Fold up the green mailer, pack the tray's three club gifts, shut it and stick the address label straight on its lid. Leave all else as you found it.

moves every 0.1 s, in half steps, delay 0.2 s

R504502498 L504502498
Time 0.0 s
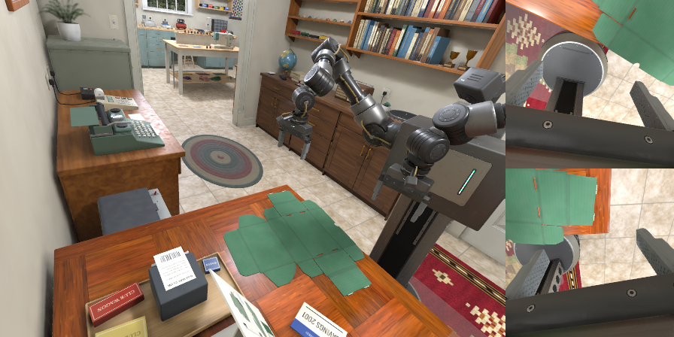C530 R556614481500600500433500574110e586526532 L625613404500600500433500574110e680514373

hold
R500500500500502500500
R497500506498504501500
R495500512496506502500
R493500517494508501500e511516542
R490500523492510502500e514518549
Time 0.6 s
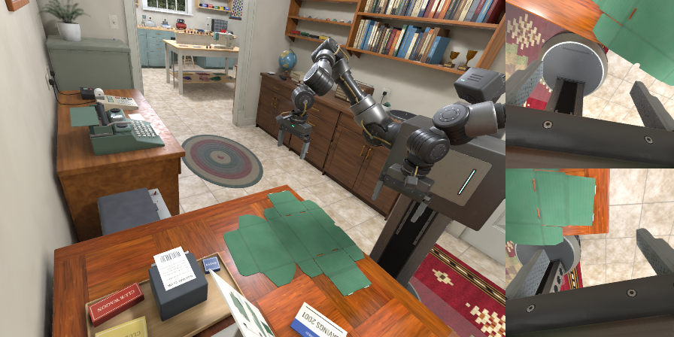C530 R555613483500600498435501576110e587527534 L625613403500600500433500574110e680514373

R488502529490514503500e516524555
R489504531489516501500e515532558
R487506532488516499500e516538560
R487510532487516500500e517542561
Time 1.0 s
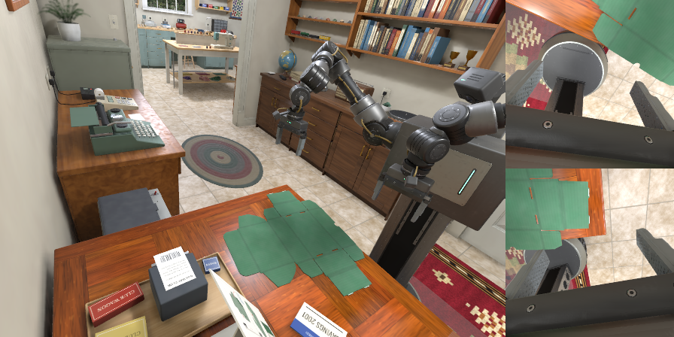C530 R553614489498600491443506582110e590531544 L625613404500600500433500574110e680514373

R488516533484516499500e517548563
R491522530483518498500 L502502499
R491528525483516498500
R491534518482516496500
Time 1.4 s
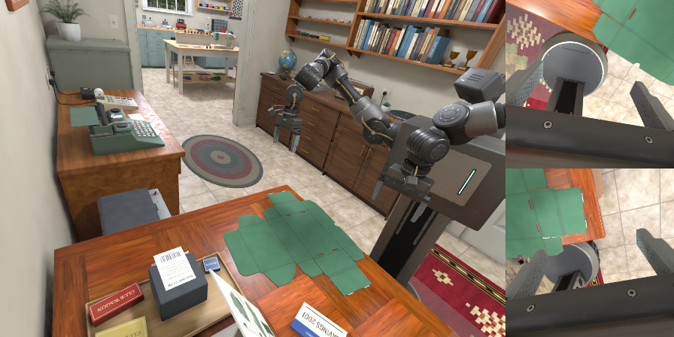C530 R550616496497598480453517587110e593540556 L625613404500600500433500574110e680514373

R494538510481514494500
R494542501481510494500e500574538
R495546491481508494500e494580531
R498548479482506491500e486582521
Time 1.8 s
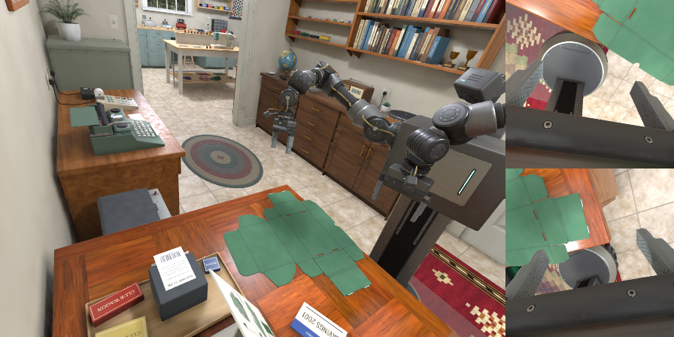C530 R548624499498594466462531587110e594555566 L625613404500600500433500574110e680514373

R498546467482504491500e481576508
R499546455485500492500e475576500
R499542446486498494500e471568488
R499536437486494494500e466562479
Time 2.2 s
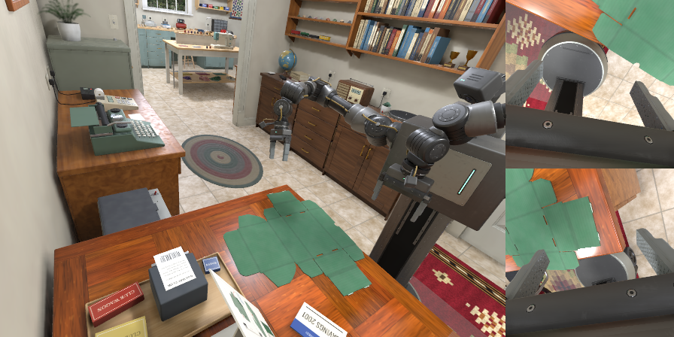C530 R547633494502589455467543584110e591568568 L625613404500600500433500574110e680514373

R500530432488492495500e462554470
R500524428492490497500e461544464
R499518426493488499500e461534460
R501514425496488500500e460526458
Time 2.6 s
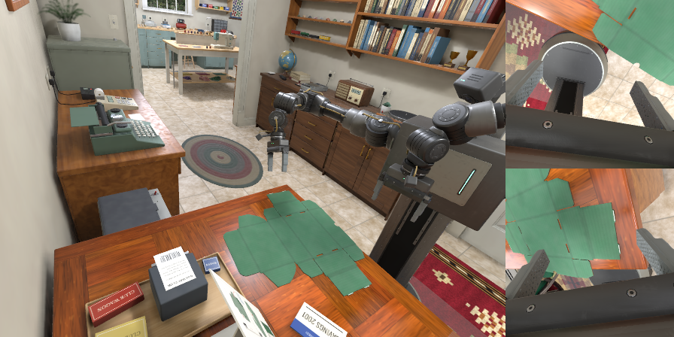C530 R546640481508584447465552578110e584582564 L625613404500600500433500574110e680514373

R500506428496488502500e462512454 Le487498523
R499500430498486505500e463502456
R499494437501488506500e468496456 Le492502523
R499492442504488507500e472488456
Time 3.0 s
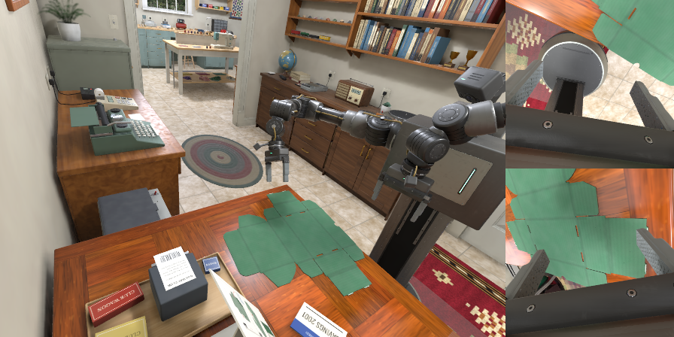C530 R545642466512583445458555572110e574588554 L625614404500600500433500574110e680513373

R497488447502488508500e476482463
R496486454503490510500e482480466
R496488462505492509500e484478470
R496486466505492509500e486480473
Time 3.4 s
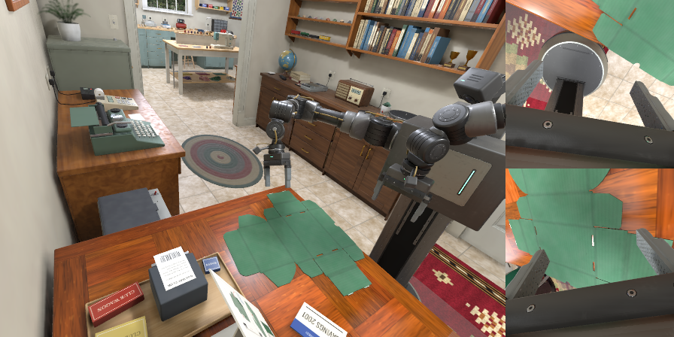C530 R544639453513584448447550569110e566585541 L625613404500600500433500574110e680514373

R496486471505494509500e491478478
R497488477505494509500e493480483
R495488482504496507500e496482488
R497492486503496505500e498488492
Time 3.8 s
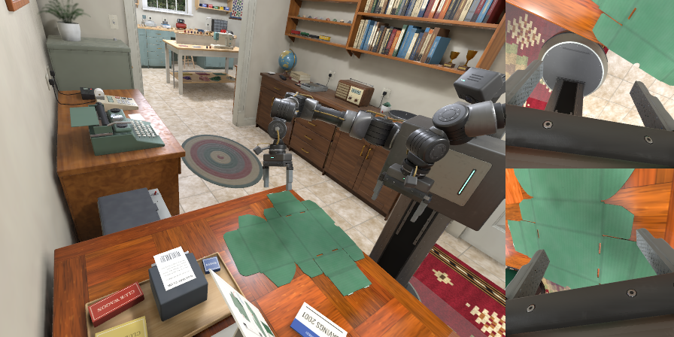C530 R543636447510587452441544568110e562580535 L625613404500600500433500574110e680514373

R499494489502498504500e501488497
hold
hold
hold
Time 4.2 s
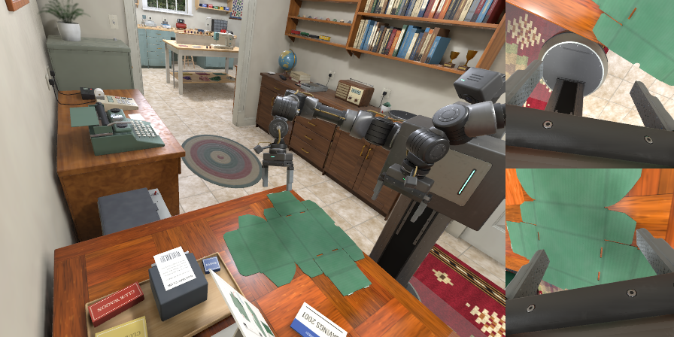C530 R542635445508588453439542567110e562578532 L625613404500600500433500574110e680514373

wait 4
R504502498
hold
hold
hold
R503516496501500502482 L466532486511488508482
R503530496501500502463 L431560476519474515463
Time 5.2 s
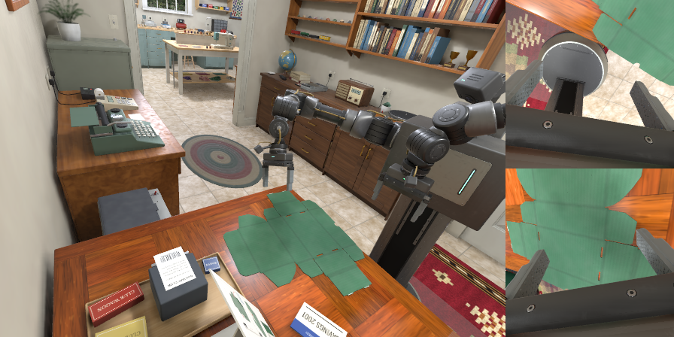C530 R542635445508588453439542567110e562578532 L625613404500600500433500574110e680514373

R500540496502500499500 L412576467525468516500
R499540498502500499460 L410574466525470518460
R503536501500500500462 L411572468525470518473
R504534500500500500460 L413570469524468519469
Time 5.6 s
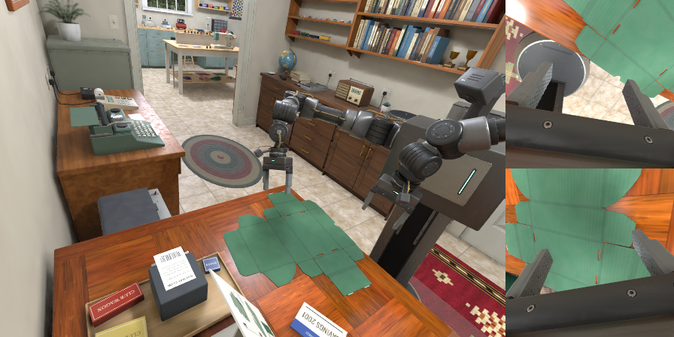C530 R542641445508588453439541567086e561581532 L611625399490599513422485561075e671528360

R502536499500500500472 L413570469524468519500
R501538497500500500468 L412570467524468519478
R502538499 L412570465526468520500
R502536499500500500477 L410570466525468521477
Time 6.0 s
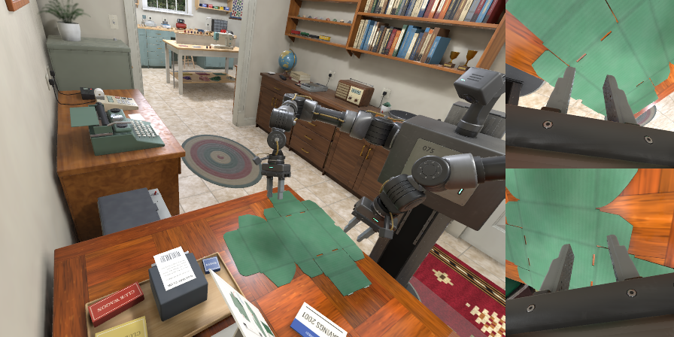C530 R542647445508588453439541567037e561583532 L595637395476594525415468541036e665543351

R502534499 L412568465524468519500
R502536499 L418568469523470517500
R502540499 L448558478515480512500
R502542499 L479548491
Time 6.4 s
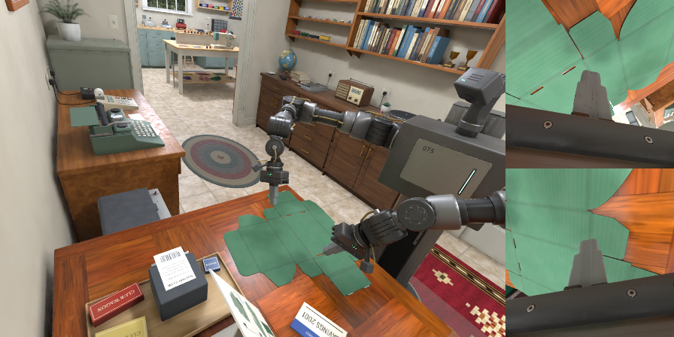C530 R542655445509588453439542567000e561586532 L574654387456583534414451511000e659570343

R502534499 L497534499
R503524501 L503526501
R502518499 L503520496
R502516499 L501516497
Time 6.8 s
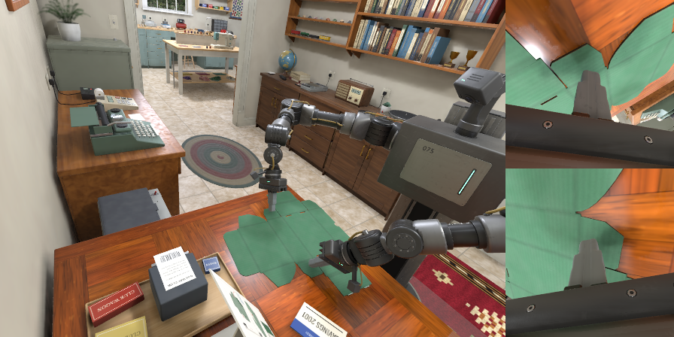C530 R542663445509588453439542567000e561589531 L569663386452580535415447503000e658578343

L502512499
hold
hold
hold
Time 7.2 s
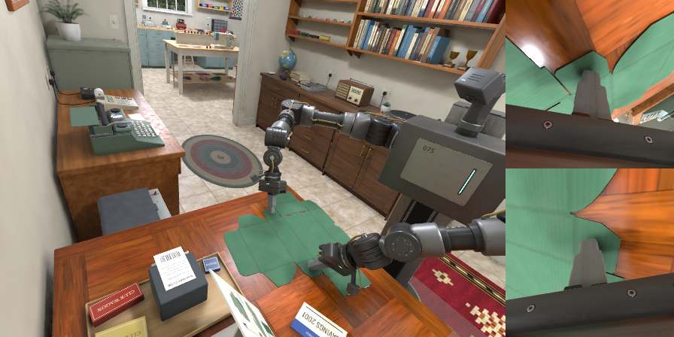C530 R542665445508588453439542567000e561590531 L569664385451580535415447503000e658579343

R495510498499494503500 L506510506504496498500
R486512499499488507500e499494503 L511512512506490494500
R474512498500484509500 L517514523511484492500
R466512495499478512500 L520514530514480488500
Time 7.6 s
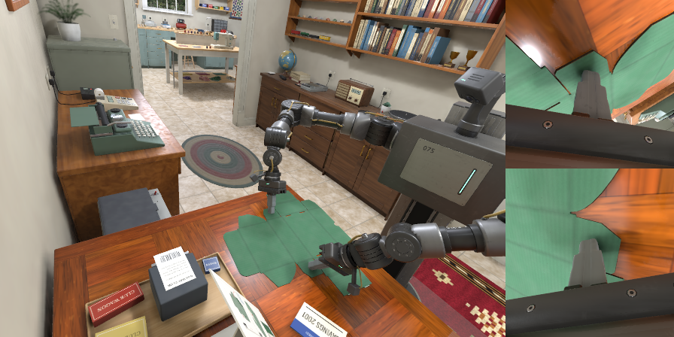C530 R541665445508588453435541564000e561590531 L570664386450580534415447499000e658579343

R462512493499474514500 L524514537516478487500e487492518
R461512491498472517500 L525514543518476486500e487496518
R464512487498472517500 L528514544518476486500
R468512483498470517500 L529514546519476485500
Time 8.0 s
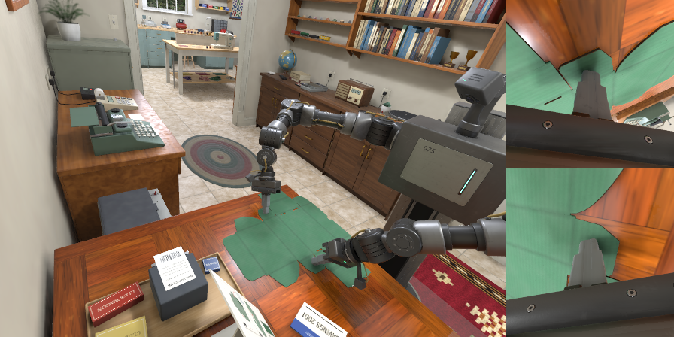C530 R534665444508588453421534551000e559588527 L574664392450579534414454479000e659579342

R473514478498470517500 L531514547519474485500
R477512478498470517500 L531514545519474485500
R480514474497470515500 L528516549519474485500
R481514472497470515500 L526516550519474485500
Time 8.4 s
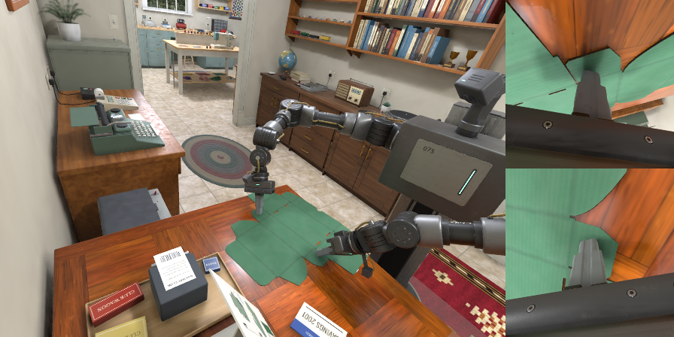C530 R528665442508588453408525531000e557588522 L580664400450580534416465458000e660581341

R484514470498470517500 L521516548519474485500
R484514465498470517500 L519516549519474485500
R484516461497470515500 L514516549519474485500
R483516459497468515500 L509516547519474485500
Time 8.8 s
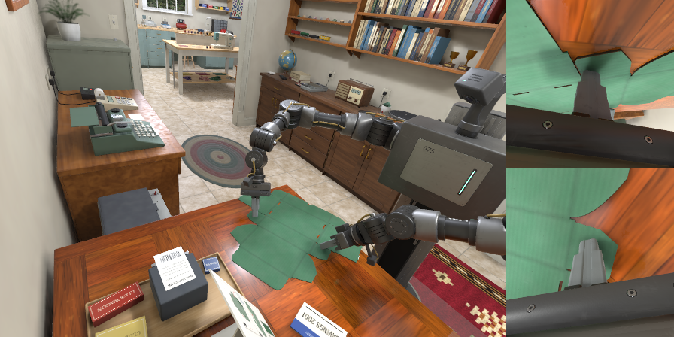C530 R525665436508588453402514510000e556587515 L585664410450580534424479438000e659584342

R487516459498468517500 L506516546519474485500
R494516454498468517500e493492461 L507518544519472485500
R501516450497468515500 L508516541519472485500
R505516450497468515500 L508516541518474486500
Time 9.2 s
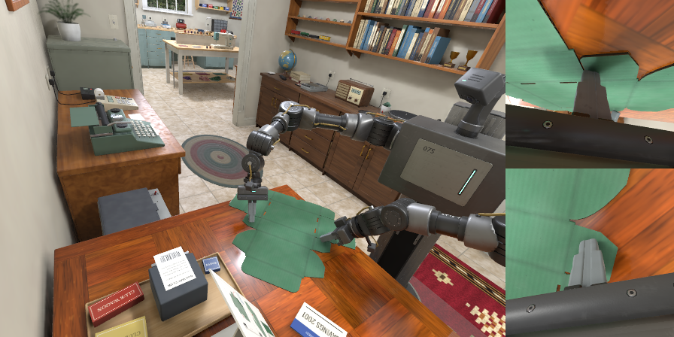C530 R522665429508588453401502487000e554586507 L587664418450580534438495422000e657587345

R511516449497468515500 L509516543519472485500
R515516451497470515500 L505516543519472485500
R516516449497468515500 L503514544519474485500
R519514454498468517500 L501514540518472486500
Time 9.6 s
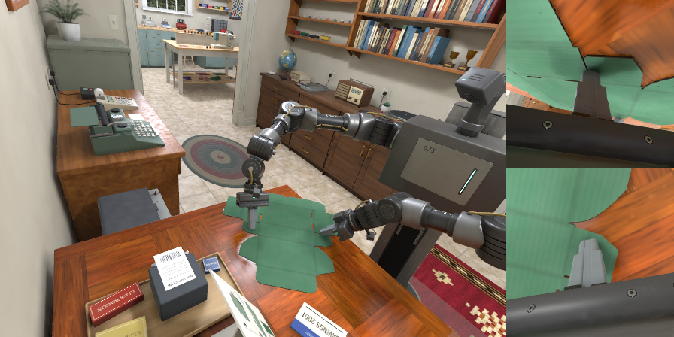C530 R523665419508588453407489465000e553585498 L588664426450580534455510411000e654591349

R520514453498468517500 L494514544519472485500
R525514457497468515500 L493514542519472485500
R523514458496470514500 L487514541519474488500
R523514463498472513500 L487514536517476489500
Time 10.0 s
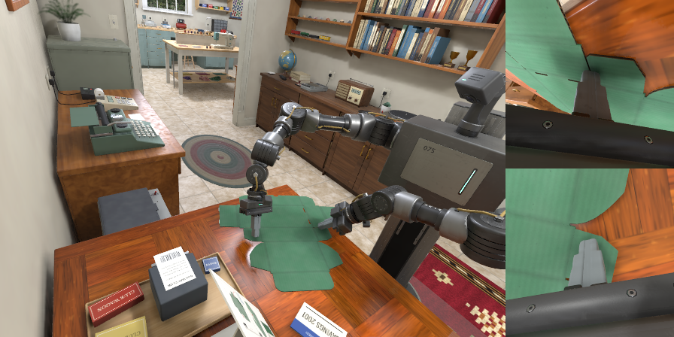C530 R526665411507588453419478445000e553584492 L587664434451580534476525406000e651594354

R520514474498478510500 L488512529513480491500
R517514477499482507500 L492512523510486493500
L494512514506492494500
R504510491 L497510506
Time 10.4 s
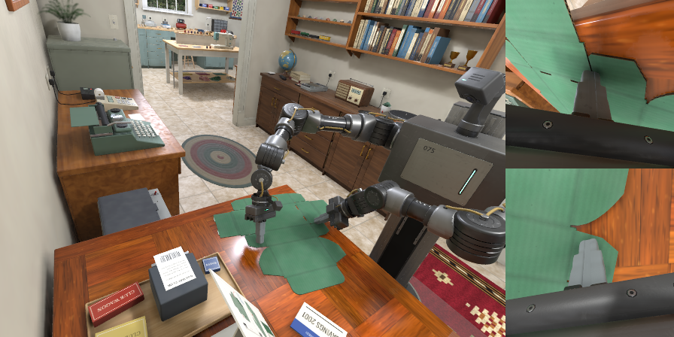C530 R530665405508588453432471433000e554583488 L585664440450580534492535407000e649597359

R502500495 L499498503
R504482495500500500510 L502482499502500499510
R514452493499500498506e500464518 L509454486507492496506e494456506
R531432490500502496511 L522434468512482489510
